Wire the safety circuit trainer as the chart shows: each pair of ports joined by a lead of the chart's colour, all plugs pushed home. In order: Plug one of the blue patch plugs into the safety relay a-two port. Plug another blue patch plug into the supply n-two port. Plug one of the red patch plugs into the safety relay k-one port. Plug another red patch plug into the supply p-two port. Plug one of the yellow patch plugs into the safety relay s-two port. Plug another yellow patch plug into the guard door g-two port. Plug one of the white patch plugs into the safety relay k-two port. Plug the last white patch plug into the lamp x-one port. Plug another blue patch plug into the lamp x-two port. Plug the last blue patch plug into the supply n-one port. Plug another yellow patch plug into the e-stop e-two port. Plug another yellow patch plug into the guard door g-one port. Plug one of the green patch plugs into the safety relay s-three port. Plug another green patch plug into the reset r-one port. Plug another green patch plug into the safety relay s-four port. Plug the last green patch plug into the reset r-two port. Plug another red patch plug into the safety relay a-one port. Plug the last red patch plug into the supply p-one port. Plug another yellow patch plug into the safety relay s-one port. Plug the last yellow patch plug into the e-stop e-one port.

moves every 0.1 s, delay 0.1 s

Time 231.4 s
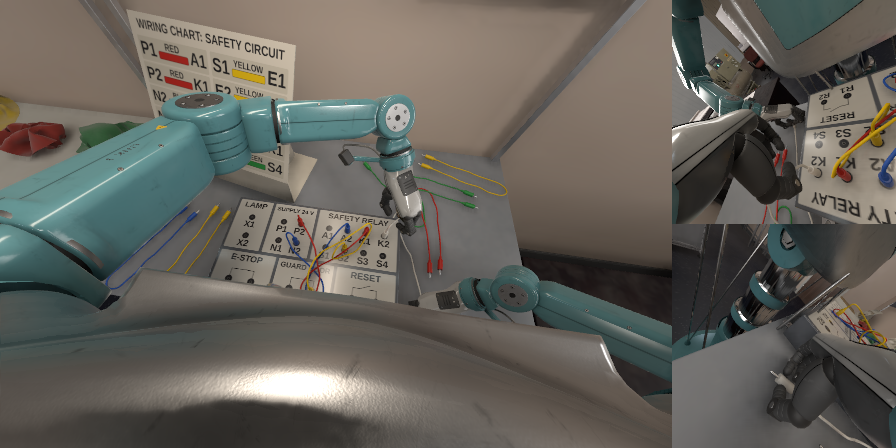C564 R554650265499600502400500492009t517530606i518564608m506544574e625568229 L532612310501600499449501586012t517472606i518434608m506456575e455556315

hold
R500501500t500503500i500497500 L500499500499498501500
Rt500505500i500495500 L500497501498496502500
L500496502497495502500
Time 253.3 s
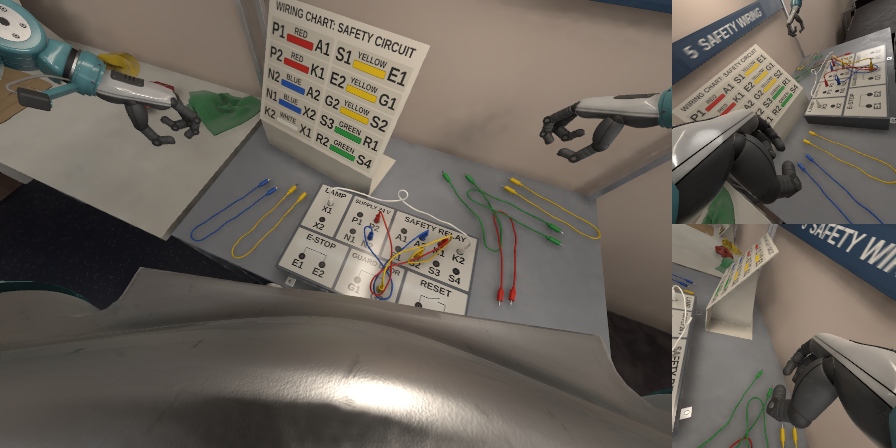C564 R609585336484598494462500593009t518530607i518564607m506543574e630549247 L418584342508599485411501454009t518470606i518436608m506457574e370536274

R500509500e499514502 L501508500e500513501
R500518501e498528503 L500517500e500525501
R500525501e498534503 L500525501499500500500e500531501
R500526501e498533502 L500527502e500530501
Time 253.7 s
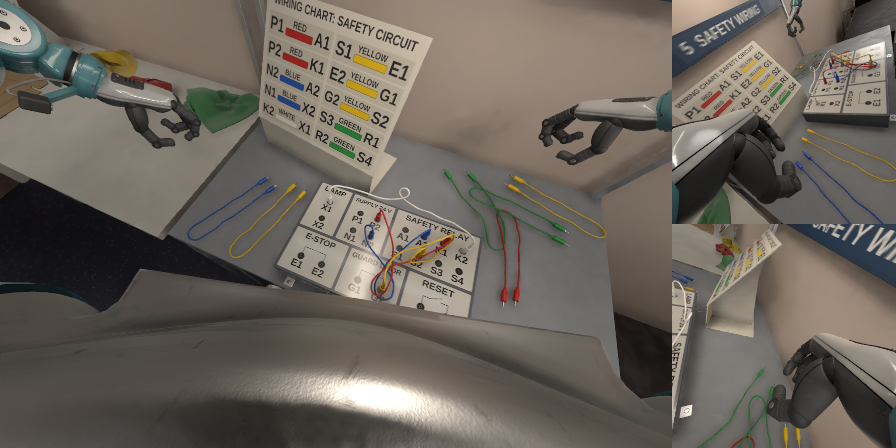C564 R609585335484598494462500593009t518530607i518564607m506543574e629550246 L418585341508598485411500454009t518470606i518436608m506457574e369537273

R500525500e499530502 L500525500e500527500
R500522500e500527502 L499522499e499524499
R500518500e500526502 L499518499e499524499
R500511499e500523502 L500511500e499521500
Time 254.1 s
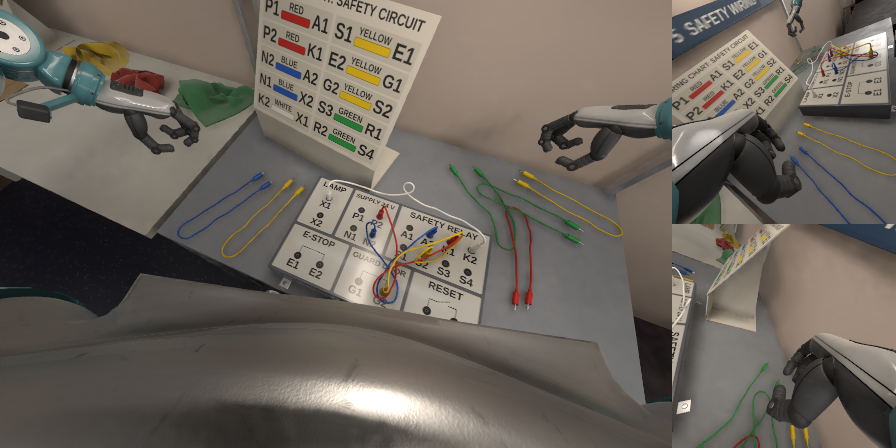C564 R609587332484599494462500593009t518530607i518564607m506543574e628554244 L418586338508598484411500454009t518470606i518436608m506457574e369539270

Re500513502 Le499512500
hold
L500500499
hold
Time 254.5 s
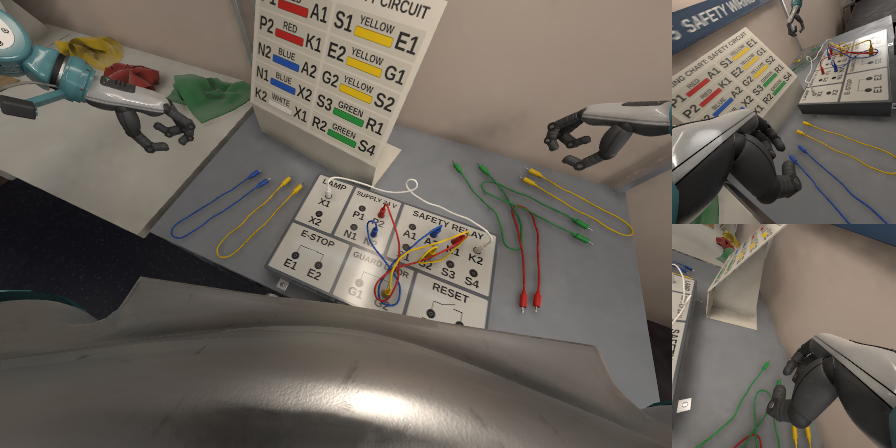C564 R608584330484599494462500593009t518530607i518564607m506543574e628556243 L418584337508598485411500454009t518470606i518436608m506457574e368541269

hold
L507507503501503500500
L513513506501506500500
L516516508502511501500
